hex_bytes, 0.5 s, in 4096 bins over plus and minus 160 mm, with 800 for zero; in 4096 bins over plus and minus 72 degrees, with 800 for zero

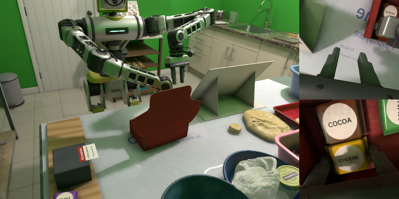R 86 587 812, 4 100 -8, -88 0 -47, 72. L 154 414 948, 13 97 -22, -87 0 -49, 35. Base. Camera 606, 2 48 88, 100 -3 0

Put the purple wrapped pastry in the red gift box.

82C81E529800800800597800800800800800800AE0800800800
